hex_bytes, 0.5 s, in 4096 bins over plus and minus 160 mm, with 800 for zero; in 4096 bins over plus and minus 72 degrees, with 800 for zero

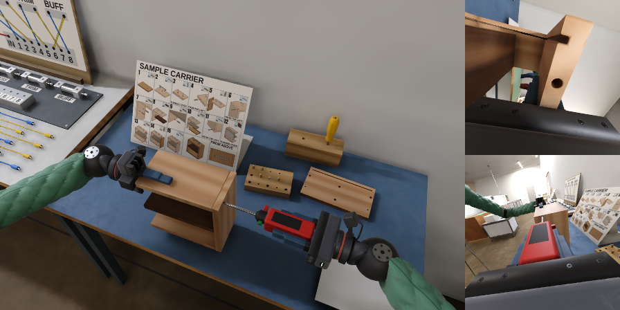R 112 680 372, -91 2 40, 40 -1 92, 42. L -161 685 488, 93 -1 -36, -1 -100 1, 16. Base. Camera 931, 0 76 65, 100 0 0

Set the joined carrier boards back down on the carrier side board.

800800800800800800B4E800800800800800800FFF800800800
